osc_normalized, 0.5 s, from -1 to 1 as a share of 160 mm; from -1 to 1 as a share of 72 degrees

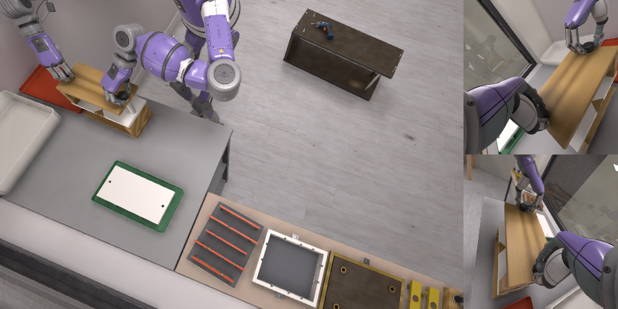R 515 -71 988, 0 0 -100, 32 95 0, 22, tips 15 29 124, 22 65 125, 4 66 126, -13 60 122. L 441 140 988, 0 0 -100, -99 10 0, 22, tips 16 -29 124, 21 -65 126, 4 -66 126, -13 -60 122. Base. Camera 557 739 1721, -28 -22 -94, -68 73 3

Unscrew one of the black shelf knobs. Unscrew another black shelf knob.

[0.002, -0.012, 0.000, 0.001, 0.005, 0.310, 0.49, -0.005, -0.121, 0.038, 0.005, 0.075, 0.020, -0.003, 0.062, 0.018, 0.000, 0.010, 0.000, 0.010, -0.002, 0.001, 0.002, -0.001, 0.305, 0.49, -0.008, 0.111, 0.036, 0.005, -0.073, 0.022, -0.004, -0.055, 0.016, 0.000, 0.000, 0.000, 0.000, 0.000, 0.000]
